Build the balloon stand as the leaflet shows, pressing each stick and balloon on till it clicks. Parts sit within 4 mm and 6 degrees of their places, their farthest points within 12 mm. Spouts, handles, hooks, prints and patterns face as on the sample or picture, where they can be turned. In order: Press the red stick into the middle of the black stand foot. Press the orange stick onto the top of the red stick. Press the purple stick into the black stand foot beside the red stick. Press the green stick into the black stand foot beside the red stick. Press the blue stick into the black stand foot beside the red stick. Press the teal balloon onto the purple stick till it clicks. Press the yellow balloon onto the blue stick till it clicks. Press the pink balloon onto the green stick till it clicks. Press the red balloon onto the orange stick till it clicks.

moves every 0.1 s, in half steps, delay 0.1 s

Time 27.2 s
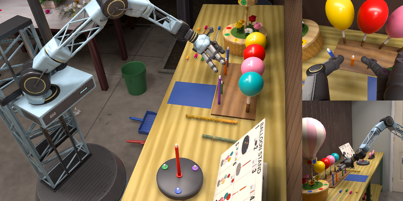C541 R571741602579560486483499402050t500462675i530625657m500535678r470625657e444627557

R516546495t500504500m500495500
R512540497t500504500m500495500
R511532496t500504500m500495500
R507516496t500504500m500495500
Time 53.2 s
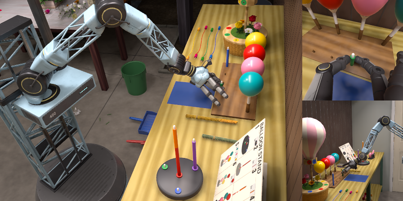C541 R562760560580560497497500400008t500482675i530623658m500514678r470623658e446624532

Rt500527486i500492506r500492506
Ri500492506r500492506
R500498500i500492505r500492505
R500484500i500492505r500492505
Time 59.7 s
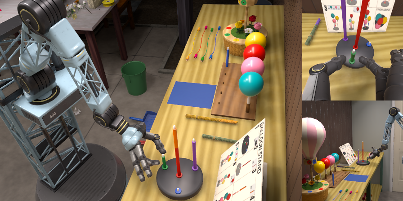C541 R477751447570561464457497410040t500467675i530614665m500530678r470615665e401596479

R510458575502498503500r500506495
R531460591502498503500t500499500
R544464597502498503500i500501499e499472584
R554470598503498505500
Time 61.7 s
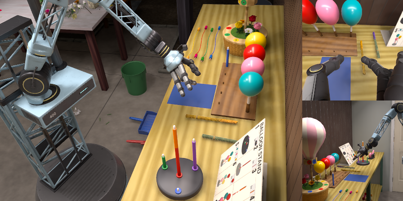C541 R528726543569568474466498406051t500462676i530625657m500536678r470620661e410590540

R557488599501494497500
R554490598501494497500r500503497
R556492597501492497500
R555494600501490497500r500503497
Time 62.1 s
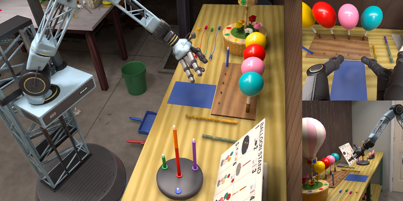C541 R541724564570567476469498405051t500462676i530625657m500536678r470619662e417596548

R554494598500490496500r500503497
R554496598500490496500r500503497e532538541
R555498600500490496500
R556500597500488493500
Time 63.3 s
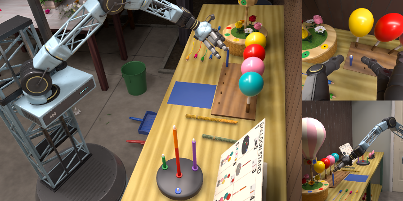C541 R576733621578562491489499401051t500462676i530625657m500536678r470621661e441629570

hold
Rr500503497
Rr500505496
Rr500503497
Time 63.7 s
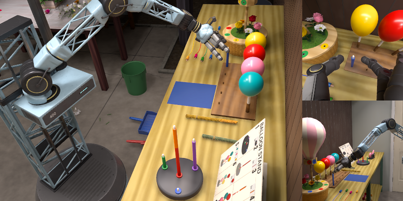C541 R577735622579561492490499401051t500462676i530625657m500536678r470622660e442631572

Rr500502498
hold
R499500498
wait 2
R499498498
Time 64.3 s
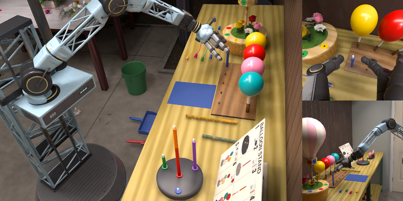C541 R577735622579561492490499401051t500462676i530625657m500536678r470625657e442631572

hold
R503508498t500504500m500497500
R510524497t500505500m500496500
R514540496t500505500m500496500
R517546497t500505500m500496500
R515542498t500505500m500496500
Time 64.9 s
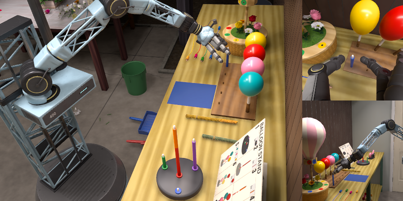C541 R579740621579561491490499401044t500466676i530625657m500533678r470625657e444634572

R512538497t500505500m500496500
R508522498t500505500m500496500
R503510498t500505500m500496500
Rt500505500m500496500
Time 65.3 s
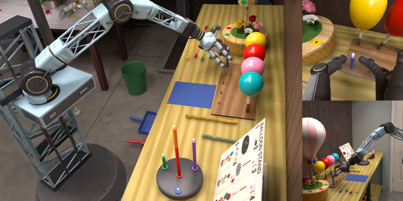C541 R582748621579561492490499401034t500471676i530625657m500528678r470624657e447641573

Rt500505500m500496500
Rt500505500m500496500
Rt500505500m500496500
Rt500505500m500496500
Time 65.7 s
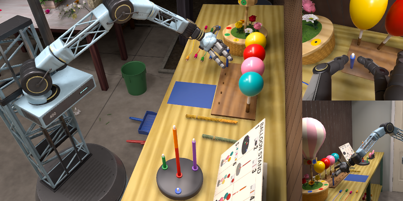C541 R582748621579561492490499400024t500476676i530625657m500524678r470624657e447641573

Rt500505500m500496500
Rt500505500m500496500
Rt500505500m500496500
Rt500505500m500496500
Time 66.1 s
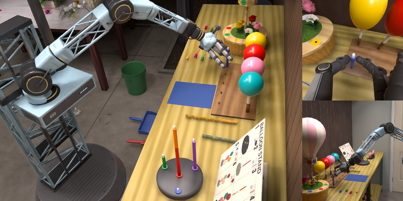C541 R582748621579561492490499401013t500482676i530625657m500519678r470624657e447641573

Rt500501500m500499500
Rt500510495i500496503m500483493r500497503
Rt500520489i500493506m500467483r500493506
Rt500528485i500493506m500458475r500493506
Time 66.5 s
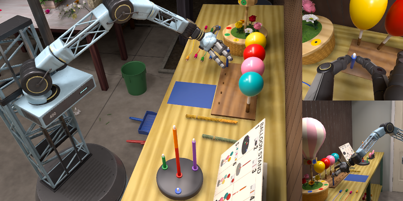C541 R582748621579561492490499401009t500485676i530624658m500517678r470624657e447641573

R498490501i500492506r500492506
R498472501i500492506r500492506
R497454495i500492506r500492506
R493444488i500492505r500492505
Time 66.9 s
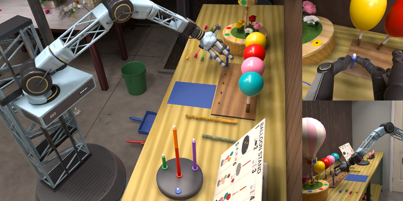C541 R582746621579561492490499401006t500486675i530614665m500516677r470615665e446640573

R482440471i500492505r500492505
R468436447501502497500i500492505r500493504e463426473
R454442423501504497500i500492505r500492504e454416469
R444452415499504498500e452416466
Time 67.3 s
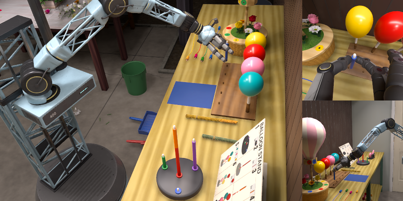C541 R577732613580560491489500401006t500486675i530604672m500516677r470604672e439623566

R443462408499504498500i500497501r500494503e451422462
R441468405499504498500r500494503
R440472401499506498500i500499500
R441476402i500497501
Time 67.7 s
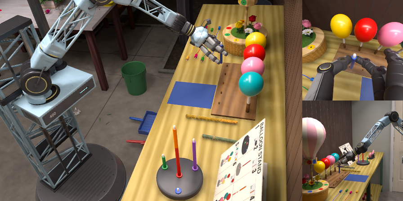C541 R566724596581558490487500401006t500486675i530599675m500516677r470598675e431611560

R440480403498506501500
R440482403497506499500i500496501
R440484403
R440484403499504498500
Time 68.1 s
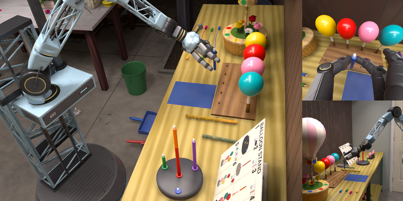C541 R554720575581557486484499401006t500486675i530595676m500516677r470595676e421599550

R440484401499506498500
R439486402
R440486401500504500500
R440486401500504500500
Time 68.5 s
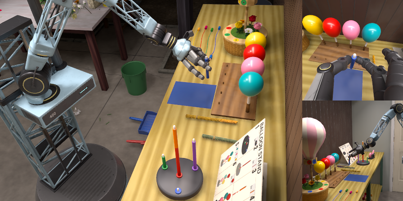C541 R541716555581556484481499402006t500486675i530594676m500516677r470595676e412591540

R441488402498504501500
R440488403
R441488402498502501500
R440488401500504500500
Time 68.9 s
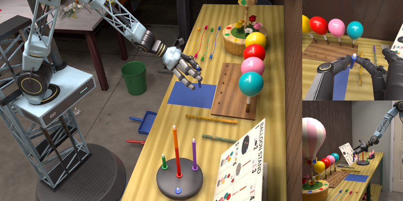C541 R528713534581556482479498402006t500486675i530594676m500516677r470595676e401584530

R441490402
R441492402
R442492400498502501500
R442492400
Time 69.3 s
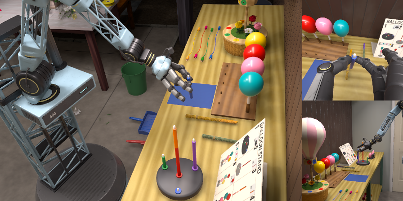C541 R514711511581555481478498403006t500486675i530594676m500516677r470595676e388578519

R444492403499502503500
R446494402e458488476
R448496401e464490487
R447496404e469492488
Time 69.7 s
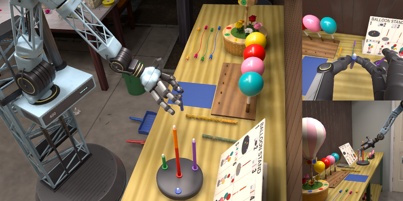C541 R503710492580556480477498403006t500486675i530594676m500516677r470595676e381576515

R449498403499502503500e472494480
R450500402e475498471
R454502400e478500464
R454506397499500503500e482504459
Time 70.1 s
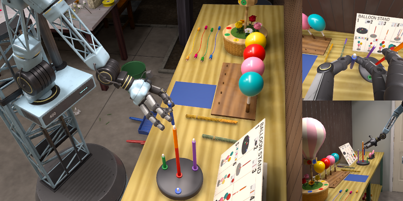C541 R493709472579557479476498403006t500486675i530594676m500516677r470595676e375575510

R459510394e490508452
R466516392499500503500e498512445
R473520393e505516439
R485530393501502502500e516524430
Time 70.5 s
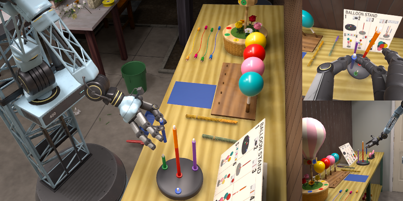C541 R484711449579558479476497403006t500486675i530594676m500516677r470595676e372577500

R499540393501502502500e527534421
R520550402499500503500e538544416
R538556412499500503500e548550417
R553560429e558556426
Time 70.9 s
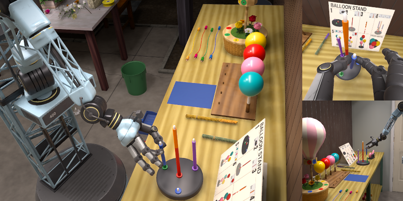C541 R484720427578560480476497403006t500486675i530594676m500516677r470595676e377584483

R556558445m500458475e557554440
R549546466e548544460
R534528479e533528478
R516512492
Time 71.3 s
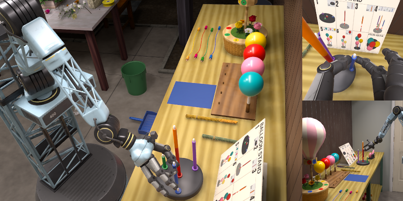C541 R495732415577560480477497403006t500486675i530594676m500516677r470595676e388595470

hold
hold
R501500502
hold
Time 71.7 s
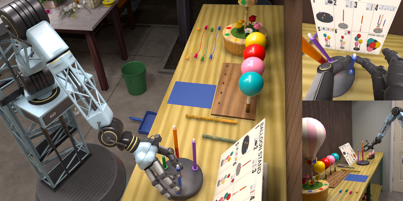C541 R497733414577560479476497403006t500486675i530594676m500516677r470595676e390596468

hold
R492508502499500503500
R486516504
R489520504499500503500
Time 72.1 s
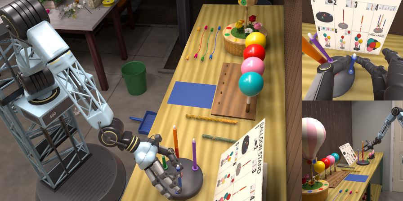C541 R496734414577561479476497403006t500486675i530594676m500516677r470595676e391596469

R494522501
R498522501
R500520500
R500518500
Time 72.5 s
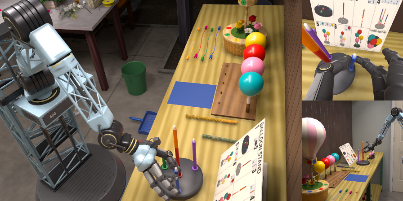C541 R495739415576561479476496403006t500486675i530594676m500516677r470595676e392598467

R498520501
R500524500
R500526500
R500530500
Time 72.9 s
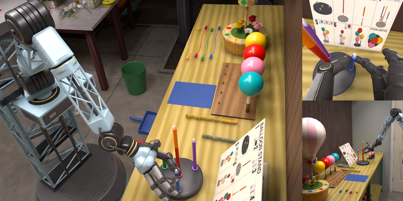C541 R494742415576561479476496403006t500486675i530594676m500516677r470595676e395600466

R498530501
hold
R500530500t500526486m500459476
hold
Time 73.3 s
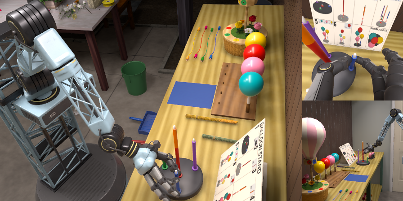C541 R494742415577560478476495403006t500487674i530594676m500516677r470595676e395601466

hold
R500516500t500513494m500477490
R500504500t500499500m500499500
R500504500m500499500
R500504500m500499500
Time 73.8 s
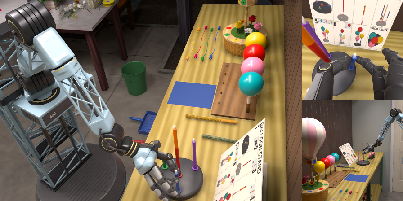C541 R494742415576561479476496403009t500485674i530594676m500518677r470595676e395600466

Rt500500499m500499500
Rt500499500i500502499m500500499r500502499
Rt500493500i500506498m500504499r500505497
R498498501t500487501i500518491m500510500r500517491
R486488504t500484501i500520489m500514501r500517490
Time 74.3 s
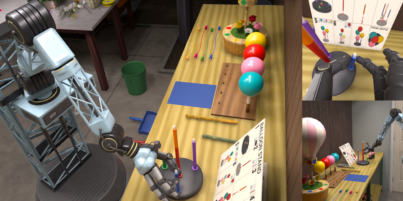C541 R494743415576561479476496403015t500482674i530598674m500520677r470598675e395600466

R470478509t500485501i500518488m500513501r500516490e481478519
R462470514496496500500t500487501i500513490m500511501r500514490
R463466520490490499500i500509492m500505500r500511491
R463460527484484500500i500506495r500507494
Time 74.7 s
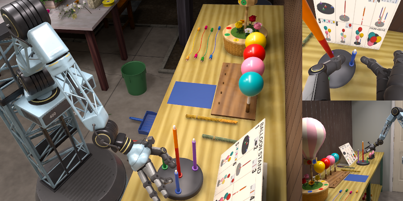C541 R488738417576561479478494403047t500465676i530620661m500535678r470619662e391596469

R463456536477478500500t500498500r500504496
R469456542472474500500
R475462540471474501500
R480466537469474500500
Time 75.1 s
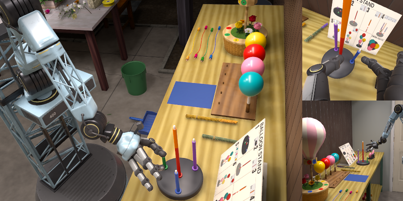C541 R481729424580557481494476403051t500462676i530624657m500536678r470624657e385589477

R484468540471474499500
R487470540471474499500
R492472542471476499500
R496474544471476499500
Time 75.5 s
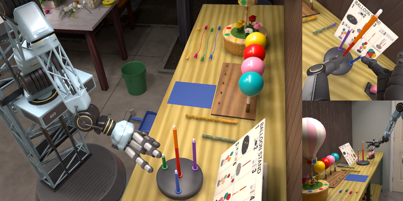C541 R478722433583553484511455411051t500462676i530624657m500536678r470624657e381584484

R499476545469476500500
R501478544468476498500
R506480545468476498500
R512482547470476497500
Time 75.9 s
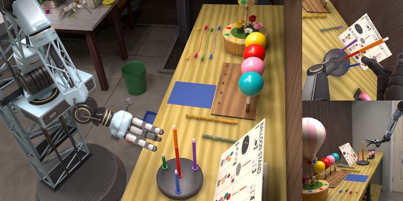C541 R478716443587549487525436427051t500462676i530624657m500536678r470624657e379581491

R514484550470476497500
R516488551468478498500
R523492549468478498500
R527496549468478498500
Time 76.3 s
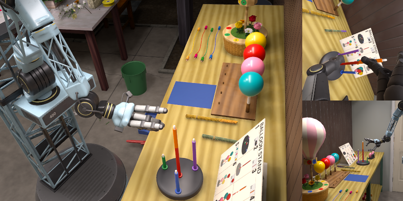C541 R481713453589545491535421449051t500462676i530624657m500536678r470624657e379580495

R530500550468478498500
R534502552470478497500
R538504552470478497500
R543510549467478496500
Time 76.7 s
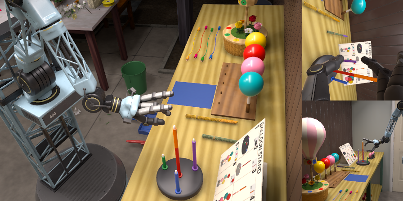C541 R488713464591541496539411475051t500462676i530624657m500536678r470624657e383580498

R548512548467478496500
R550516549467478496500
R552518548467478496500
R556522546469478495500e559524509
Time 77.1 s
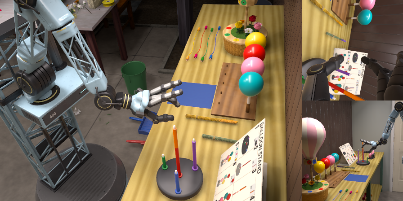C541 R500716476592539502538408508051t500462676i530624657m500536678r470624657e393584499

R558526547469480495500e562528510
R562530545467480496500e562530510
R561530543466480495500
R562530537468480493500
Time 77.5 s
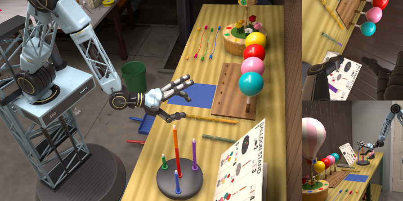C541 R512722486593537508532412535051t500462676i530624657m500536678r470624657e407591501

R561532536468480493500
R560532534467480496500
R559532532466480495500
R558530531468480493500
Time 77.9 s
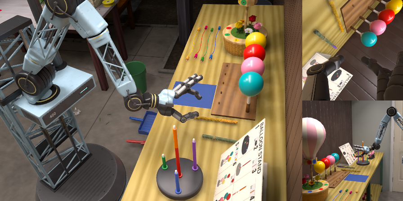C541 R524728492593536513523421557051t500462676i530624657m500536678r470624657e416597503

R557532529468480493500
R554528528468480493500
R553528526468478493500
R554528524468480493500
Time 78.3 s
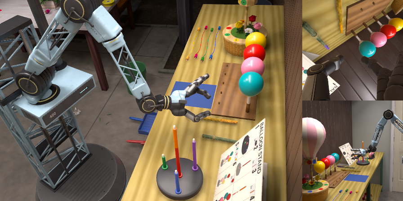C541 R536735499592535519509436576051t500462676i530624657m500536678r470624657e427605506

R553528522469480491500
R553526522469480491500
R553526522469480491500
R553526522467480492500
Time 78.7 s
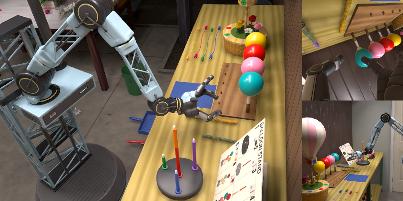C541 R548741503591534525492456589051t500462676i530624657m500536678r470624657e436613510

R554524524469480491500
R557524524469480491500
R558524523469480491500
R564524525470480490500
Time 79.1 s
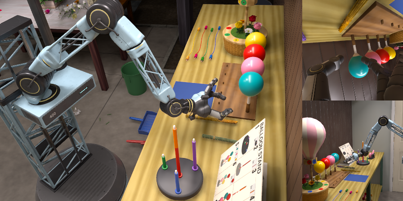C541 R559747509589535531475479595051t500462676i530624657m500536678r470624657e443622514

R567522525472482489500e535552528
R557518522479486492500e529544525
R545510520487492494500
R523504507493498497500
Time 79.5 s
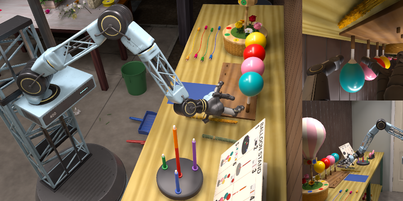C541 R573751514587535536462499593051t500462676i530624657m500536678r470624657e451634520

hold
R500498500500500500500
R500498500
hold
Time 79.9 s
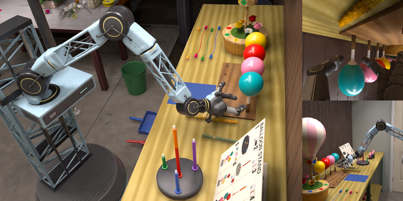C541 R574751514587535536462500592051t500462676i530624657m500536678r470624657e452634520

hold
hold
R516502507t500504500m500497500
R534504517t500505500m500495500
R544508523t500505500
